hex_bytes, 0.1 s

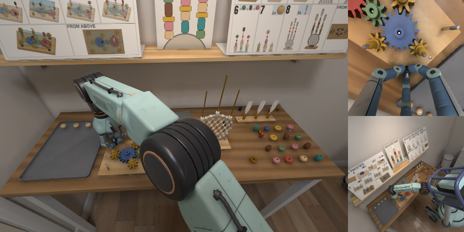R -237 481 381, 0 100 0, -98 0 -19, 10, tips 0 -11 146, 12 7 146, -12 7 147. Base. Head -3 42. Camera 518, 0 67 74, 100 0 0

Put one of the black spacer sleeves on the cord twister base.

80B7F680A800800800FFF800800800800800800800800800800800800800800
